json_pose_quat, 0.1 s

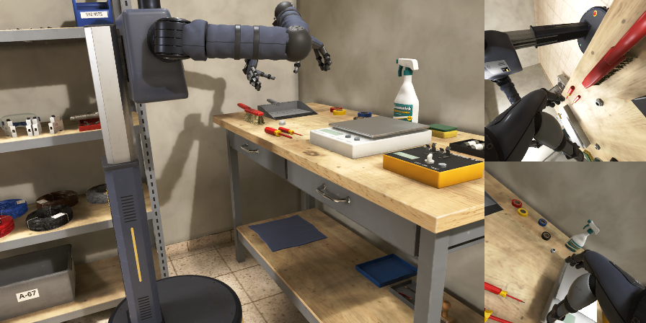R 596 -65 1160, 0 0 -100, 100 0 0, 96, tips 15 -12 123, 21 106 124, 4 106 125, -13 107 122, -28 104 102. L 597 328 1086, 51 -67 -54, 86 42 29, 96, tips 15 12 123, 21 -106 124, 4 -106 125, -13 -107 122, -28 -104 102. Camera -169 -1309 1254, 34 89 -29, 93 -37 -6
{"right": {"position": [0.596, -0.065, 1.160], "rotation": [0.000, 0.707, 0.707, 0.000], "gripper": 0.096, "thumb": [0.015, -0.012, 0.123], "index": [0.021, 0.106, 0.124], "middle": [0.004, 0.106, 0.125], "ring": [-0.013, 0.107, 0.122], "little": [-0.028, 0.104, 0.102]}, "left": {"position": [0.597, 0.328, 1.086], "rotation": [0.461, 0.519, 0.707, -0.136], "gripper": 0.096, "thumb": [0.015, 0.012, 0.123], "index": [0.021, -0.106, 0.124], "middle": [0.004, -0.106, 0.125], "ring": [-0.013, -0.107, 0.122], "little": [-0.028, -0.104, 0.102]}}

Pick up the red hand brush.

{"right": {"position": [0.596, -0.065, 1.161]}, "left": {"position": [0.574, 0.357, 1.079], "rotation": [0.384, 0.600, 0.689, -0.130]}}
